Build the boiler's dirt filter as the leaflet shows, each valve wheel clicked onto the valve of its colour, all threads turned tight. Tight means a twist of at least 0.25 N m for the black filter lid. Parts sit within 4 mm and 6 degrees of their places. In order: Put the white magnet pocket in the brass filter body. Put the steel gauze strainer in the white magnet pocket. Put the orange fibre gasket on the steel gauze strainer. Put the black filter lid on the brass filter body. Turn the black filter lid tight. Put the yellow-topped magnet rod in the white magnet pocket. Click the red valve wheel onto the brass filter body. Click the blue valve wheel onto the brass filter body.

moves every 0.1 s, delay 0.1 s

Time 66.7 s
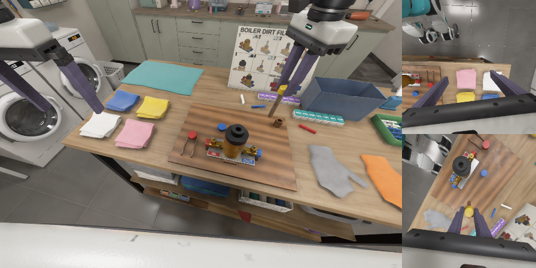C552 R563563342500600500480500598029e605499279 L422560318500600500400500506128e380494256

R461481477
R461483476e486484498
R461485476e484483498
R462488478
R466494480
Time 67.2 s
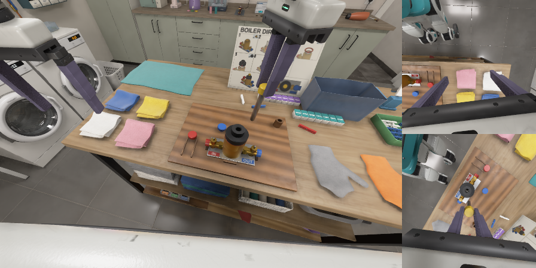C552 R541553329501600500480500598029e598491278 L422560318500600500400500506128e380494256

R477502486
R488506492
R495505497
hold
hold
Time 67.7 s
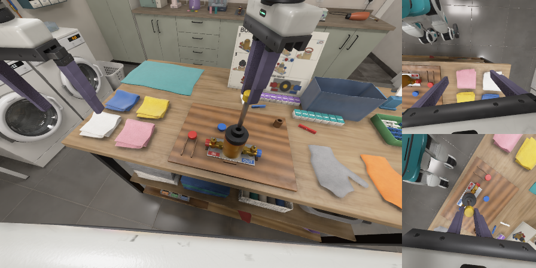C552 R532554323500600500480500598029e593489279 L422560318500600500400500506128e379494256

hold
R501504500
R501509500
R500512501
R500514501
R500521500
